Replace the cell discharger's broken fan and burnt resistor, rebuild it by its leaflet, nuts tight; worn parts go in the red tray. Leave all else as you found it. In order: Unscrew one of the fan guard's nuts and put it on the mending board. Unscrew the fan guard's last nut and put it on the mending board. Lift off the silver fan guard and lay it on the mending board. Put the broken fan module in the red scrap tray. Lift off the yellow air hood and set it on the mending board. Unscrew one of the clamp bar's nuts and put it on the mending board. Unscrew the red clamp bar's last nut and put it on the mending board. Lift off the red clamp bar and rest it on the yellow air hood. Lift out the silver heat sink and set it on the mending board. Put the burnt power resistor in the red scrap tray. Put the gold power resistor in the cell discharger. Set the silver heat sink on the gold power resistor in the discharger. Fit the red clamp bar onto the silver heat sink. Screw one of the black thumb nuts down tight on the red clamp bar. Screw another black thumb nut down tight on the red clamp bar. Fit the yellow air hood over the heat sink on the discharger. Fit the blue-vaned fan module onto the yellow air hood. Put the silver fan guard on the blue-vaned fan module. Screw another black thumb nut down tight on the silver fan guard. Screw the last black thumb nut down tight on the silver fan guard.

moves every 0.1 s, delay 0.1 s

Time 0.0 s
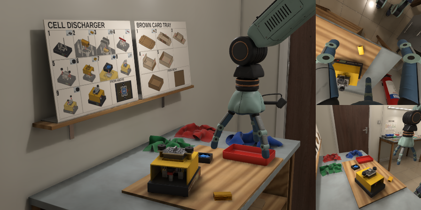C511 R557577498500600501443500418142t500418647i571541647m429541647e608467445

hold
B501498500
B504494501
B508488503
B512482504
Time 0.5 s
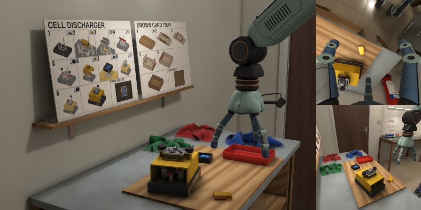C511 R557577501500600501443501418142t500418647i571541647m429541647e608467448

B515477505
B518472505
B520469506
B522466507
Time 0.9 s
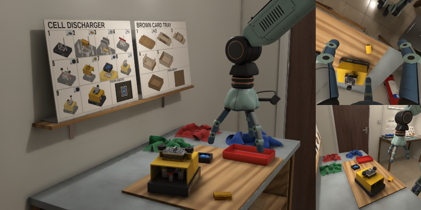C511 R556577513500600501444500417142t500418647i571541647m429541647e608467461

B523464507
B523465507
B523466507
B521468507
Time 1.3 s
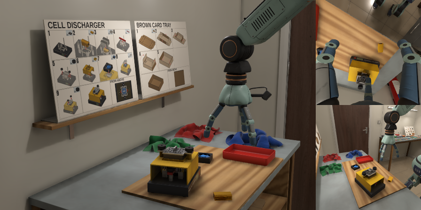C511 R555577530500600501446500416142t500418647i571541647m429541647e607467479

B519470506
B517473505
B514478504
B511484504
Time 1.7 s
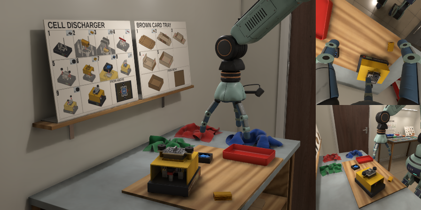C511 R554577543500600500448500415142t500418647i571541647m429541647e607467492

B507490503
hold
hold
hold
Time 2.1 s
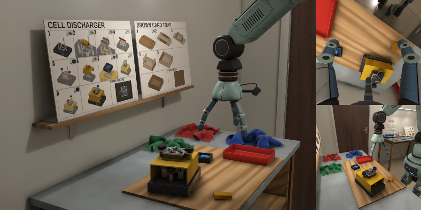C511 R553577546500600500448500415142t500418647i571541647m429541647e607467495

hold
hold
hold
Rt500496498i504502498m496502498
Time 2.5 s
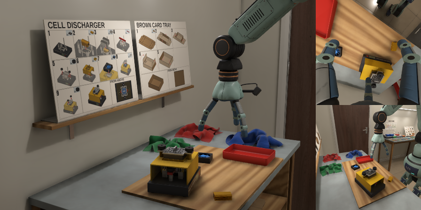C511 R553577545500600501448500415142t500418647i571541647m429541647e607467495

Rt500487492i512507493m488507493
Rt500479486i519511487m481511487
Rt500478483i520512484m479512484
Ri515509487
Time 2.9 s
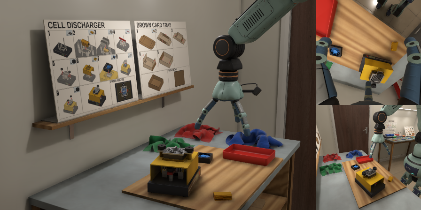C511 R553577545500600501448500415142t500398634i587550636m412550636e607467495

Rt500493493
hold
hold
R494501498500518500500t500505505i495497504m504498503
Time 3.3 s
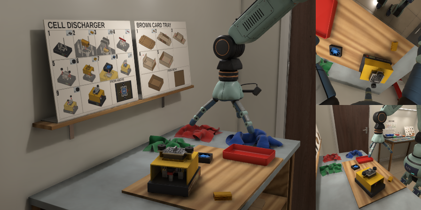C511 R553577545500600501448500415142t500392627i595555629m405555629e607467495

R488501495500537500500t500513511i488493509m511494508
R484502494500546500500
R484502494500548500500t500513510i490494508m509495507
R484502494500549500500t500512508i491495507m508496506
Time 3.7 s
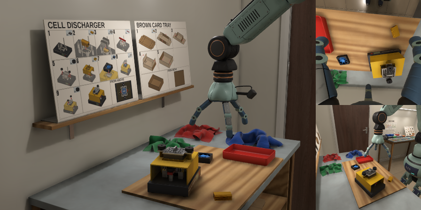C511 R548578544500600501412500453142t500403637i585549637m414550636e605468496

R484501494500550500500t500512507i488493508m513492509
R484501494500549500500t500510505i488493507m513492508
R484502494500550500500t500508503i489493505m512493506
R483502494500550501500t500506501i491495502m510494502
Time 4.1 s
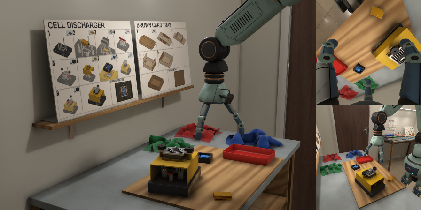C511 R540578541501600501406500533142t500418646i571541646m429541646e600470497

R484502493500550501500i488493501m512493501
R484502494500550500500t500504500i489494500m510494500
R484501494500550500500t500505500i490494500m510494500
R484501494500548500500t500510500i490494500m510494500
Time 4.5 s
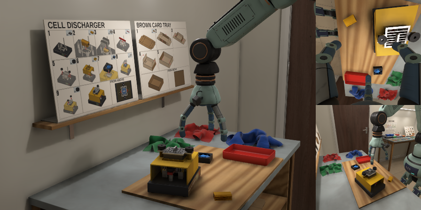C511 R534579538500600500446500584126t500424647i559534647m441534647e597472497

R484502494500549500500t500510500i490494500m510494500
R483502494500550501500t500510500i490494500m510494500
R484502494500550501500t500509500i490494500m510494500
R485501494500546500500t500509500i490494500m510494500
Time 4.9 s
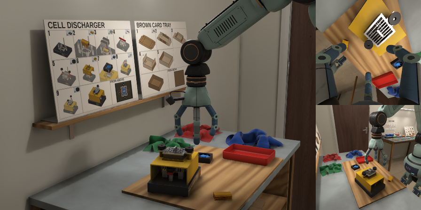C511 R527580536500600500516500599099t500436647i547527647m452527647e593474497

R487501495500541500500t500509500i490494500m510494500
R492501497500525500500t500509500i489494500m511494500
Rt500510500i489494500m511494500
Rt500509500i489494500m511494500
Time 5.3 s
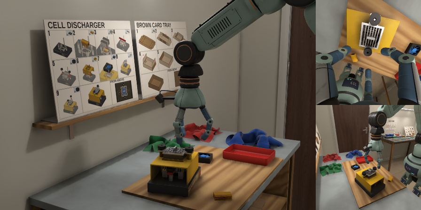C511 R522580534500600500560500580070t500449647i534519647m466519647e590476497

Rt500512500i489494500m511494500
R500500500500500500500t500512500i495497500m505497500
Rt500512500i495497500m505497500
Rt500512500m503498500
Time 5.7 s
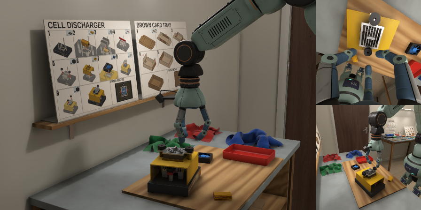C511 R523580534500600500560500580048t500461647i525514647m475514647e590476497

Rt500505500i496498499m504498499
Rt500514495i481489491m519489491
Rt500504499i498499499m502499499
R500502500t500513496i487493494m513493494
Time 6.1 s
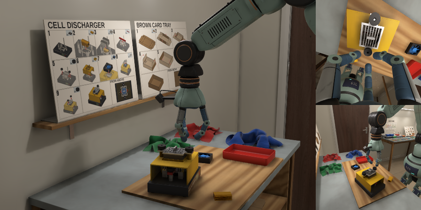C511 R523580534500600500560500580020t500476644i513507643m487507642e590476497

R500505500t500498502i509506504m491505504
R499507499t500498502
R499508499
R500508499
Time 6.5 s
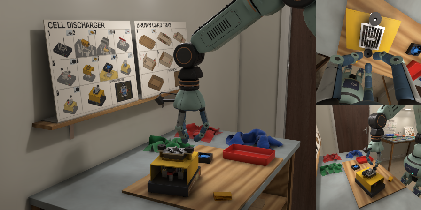C511 R522583534500600500560500580032t500475646i520512646m480511646e589477498

R500509500
R500511500i501500500
R500513500t500502500i499499500m502499500
R500510500t500505500i496497500m504498500
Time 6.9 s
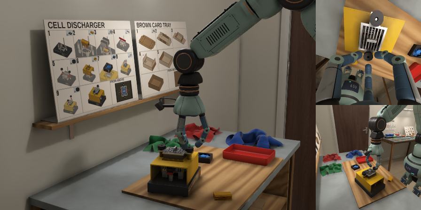C511 R522587534500600500560500580034t500475646i521513646m479512646e587478499

R500506500
Rt500505500i496498500m504498500
R500501500t500501500i499500500m501500500
Rt500504499i495497498m505497498
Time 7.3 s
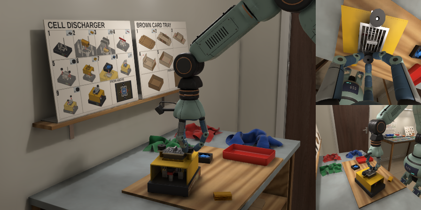C511 R522589534500600500560500580022t500481646i516510646m484510646e586479499

Rt500509496i489493494m511493494
Rt500513494i484491491m516491491
Rm515491492
R500500500500499500500i486491493m514492493
R500500500500483500500i487491493
R500499500500461500500
R500499500500447501500
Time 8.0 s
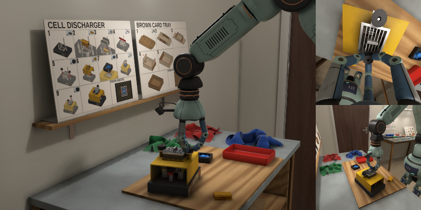C511 R522589534500600500544500590020t500482646i515510645m484509645e586479499

R500500500500444501500
R500500500500444500500
R500500500500444500500
R500500500499444500500
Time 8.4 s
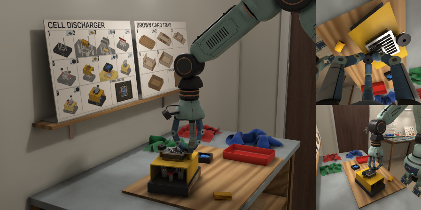C511 R522589533500600500464500593020t500482646i515510645m484509645e586479499

R500499500499444500500
R500500500500444500500
R500500500500443501500
R500499500500443501500
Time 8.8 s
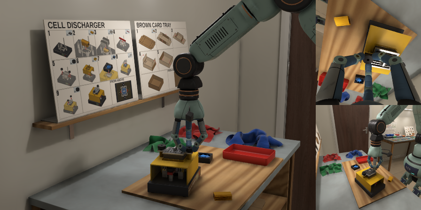C511 R522589533500600500411500545020t500482646i515510645m485509645e586479499

R500500501500443500500
R500500500500443500500i488490493m513491493
R500500500500443500500
R500500501500444500500
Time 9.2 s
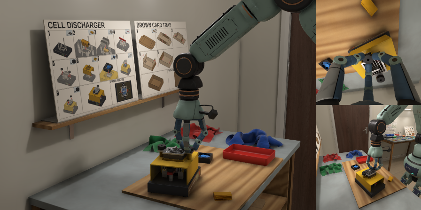C511 R522589533500600500411500454020t500482646i516509646m485509645e586479499

R500500501500443500500
R500500501500444500500
R500500501499443500500
R500500501499443501500
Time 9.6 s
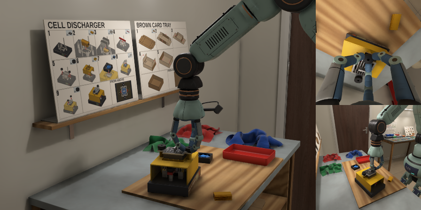C511 R522589533500600500476500403020t500482646i516509646m485509645e586479499

R500500501500444501500t500510495i488491493m511492493
R500499501500444501500t500505498i495496497m505496497
R500500501500445500500t500499500i501500500m499500500
R499500501500461500500t500497500i502501500m498501500
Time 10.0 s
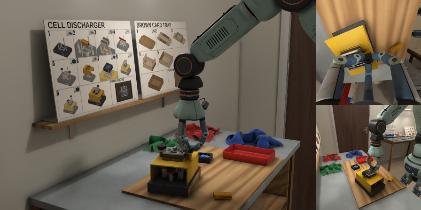C511 R522589533500600500548500412021t500482646i516510646m484509646e587479499

R499500500500483500500t500495500i504501500m497502500
R500500500500514500500
R500500500500542500500
R500500500500555500500t500499500i502501500m499501500
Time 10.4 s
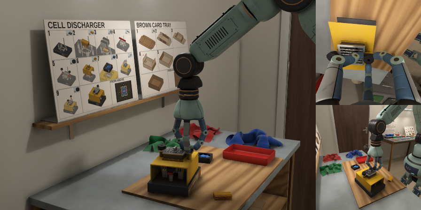C511 R522589534500600500568500427029t500477646i519511646m481511646e586479499

R500500500501560500500t500499500m498501500
R500500500501560499500t500498501i502501501m498501501
R500500499500560499500
R500500500500560500500
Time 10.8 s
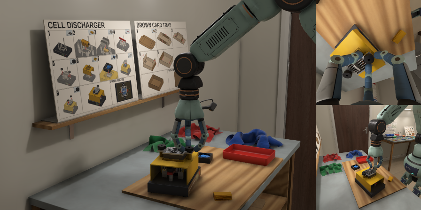C511 R522589534500600500478500402033t500475646i521512646m479512646e586479499

R500500500500559500500
R500500500500560500500
R500500500500560500500
R500500500500560499500
